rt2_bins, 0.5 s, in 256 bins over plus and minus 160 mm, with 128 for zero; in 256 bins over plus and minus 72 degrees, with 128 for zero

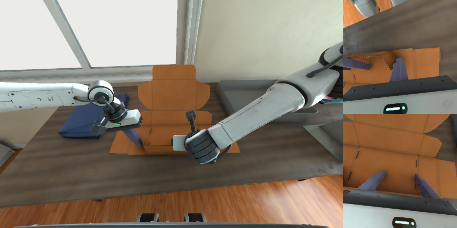R 414 -70 819, 55 0 -84, 0 -100 0, 108. L 395 141 829, -8 -23 -97, -2 97 -23, 0. Base. Head 0 47. Camera 147 0 1278, 69 0 -73, 0 -100 0

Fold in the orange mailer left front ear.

0 128 128 128 128 128 128 40 125 75 124 114 121 129 255 128 128 128 128 128
